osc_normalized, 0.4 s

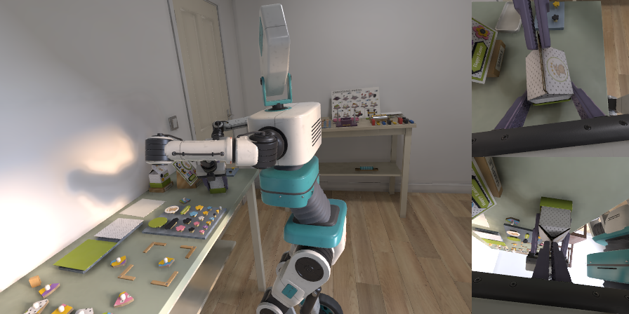R 441 -90 971, -31 76 -57, -93 -37 0, 6. L 421 -45 875, 21 -53 -82, -93 -37 0, 76. Base. Camera -250 949 1377, 46 -84 -29, -89 -45 -12

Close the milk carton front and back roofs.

[0.000, 0.000, 0.000, 0.000, 0.000, 0.000, 0.88, 0.000, 0.000, 0.000, 0.000, 0.000, 0.000, -0.65, 0.000, 0.000, 0.000]
